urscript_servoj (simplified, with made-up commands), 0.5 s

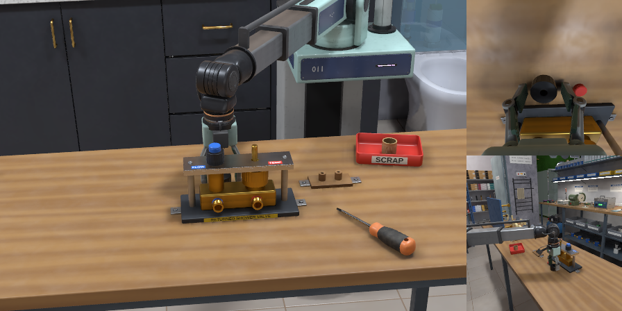R joints 30 93 163 163 0 -93 -30, 730 -391 22, 0 0 -100, 0 100 0, 62. Torso joints 503. Base. Camera 2130 -461 798, -89 6 -46, 8 100 -2
servoj([0.5217, 1.6178, 0.163, 0.163, -0.0006, -1.6165, -0.5229])
rq_move(90)
set_torso([0.503])
set_base([0.000, 0.000, 0.0000])

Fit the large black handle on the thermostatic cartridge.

rq_move(148)
